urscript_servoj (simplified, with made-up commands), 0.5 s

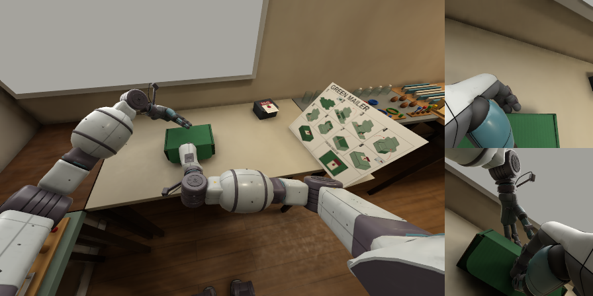R joints 57 26 -77 122 -30 -87 78, 611 65 66, 60 1 -80, 80 1 60, 0, tips 19 50 152, 30 62 153, 6 63 154. L joints 69 33 -46 82 81 -73 64, 776 65 108, -39 -77 -50, -77 -1 63, 84, tips 20 -7 153, 30 -108 155, 7 -115 155. Torso joints 504. Base. Head -10 50. Camera 172 -14 619, 63 -11 -77, -17 -98 0
right: servoj([0.9875, 0.4623, -1.3445, 2.1238, -0.5296, -1.5204, 1.3591])
right: rq_move(255)
right: set_thumb([0.019, 0.050, 0.152])
right: set_index([0.030, 0.062, 0.153])
right: set_middle([0.006, 0.063, 0.154])
left: servoj([1.2009, 0.5843, -0.7946, 1.4390, 1.4167, -1.2788, 1.1149])
left: rq_move(76)
left: set_thumb([0.020, -0.007, 0.153])
left: set_index([0.030, -0.108, 0.155])
left: set_middle([0.007, -0.115, 0.155])
set_torso([0.504])
set_base([0.000, 0.000, 0.0000])
set_head([-0.1742, 0.8742])

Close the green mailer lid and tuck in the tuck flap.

right: servoj([0.9665, 0.4652, -1.3757, 2.2444, -0.6110, -1.6191, 1.3079])
right: rq_move(254)
right: set_thumb([0.020, 0.054, 0.152])
right: set_index([0.030, 0.066, 0.154])
left: servoj([1.2387, 0.5553, -0.8046, 1.3684, 1.4628, -1.3664, 1.1425])
left: rq_move(88)
left: set_thumb([0.021, -0.008, 0.153])
left: set_middle([0.006, -0.104, 0.154])
set_base([0.000, 0.000, -0.0001])
